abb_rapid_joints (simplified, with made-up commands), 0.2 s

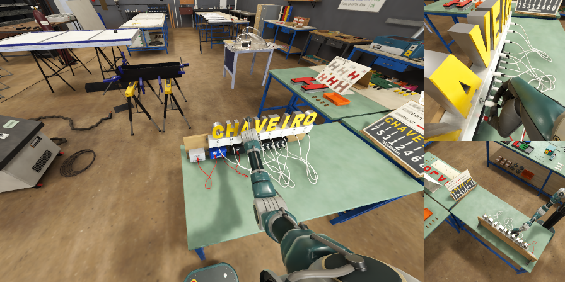R joints 30 12 4 70 -12 -72 100, 676 -342 153, 54 23 -81, -2 -96 -29, 1, tips 17 34 106, 19 56 108, 6 45 64, -10 43 58, -21 42 52. Torso joints 891. Base. Head -11 46. Camera 133 -20 794, 68 -14 -72, -20 -98 0
MoveAbsJ [29.9,11.8,4.0,70.1,-12.0,-72.2,100.1], v10, fine, tool0;
g_MoveTo 0.9;
Set_thumb [16.8,34.4,106.1];
Set_index [18.9,56.0,108.2];
Set_middle [6.5,44.6,64.5];
Set_ring [-10.0,42.6,57.6];
Set_little [-21.3,41.5,52.1];
Set_torso [891.5];
Set_base [0.0,0.0,0.0];
Set_head [-11.5,45.8];

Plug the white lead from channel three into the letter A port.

MoveAbsJ [30.0,11.8,4.0,69.9,-12.0,-72.1,100.1], v10, fine, tool0;
g_MoveTo 0.0;
Set_thumb [17.9,38.4,104.1];
Set_index [19.5,51.9,106.0];
Set_middle [6.5,44.6,64.1];
Set_ring [-10.1,42.6,57.6];
Set_little [-21.7,41.8,51.8];
Set_head [-11.4,45.8];
